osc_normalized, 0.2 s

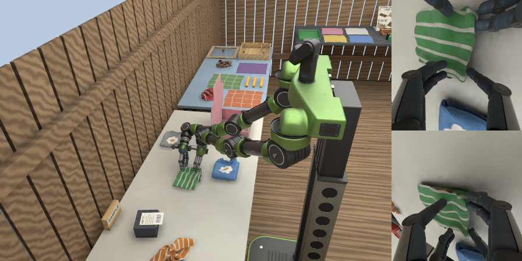R 670 -208 40, 0 47 -89, -4 -88 -46, 36, tips 0 -27 146, 12 26 147, -12 26 146. L 576 -207 40, 17 46 -87, 4 -89 -46, 36, tips 0 27 145, 12 -26 146, -12 -26 146. Base. Camera 152 1161 1299, 24 -79 -56, -97 -24 -7

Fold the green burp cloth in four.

[-0.002, -0.036, 0.109, -0.095, 0.007, -0.014, 0.42, 0.000, 0.000, 0.000, 0.000, 0.000, 0.000, 0.000, 0.000, 0.000, -0.006, -0.018, 0.113, -0.092, -0.004, 0.000, 0.42, 0.000, 0.000, 0.000, 0.000, 0.000, 0.000, 0.000, 0.000, 0.000, 0.000, 0.000, 0.000]
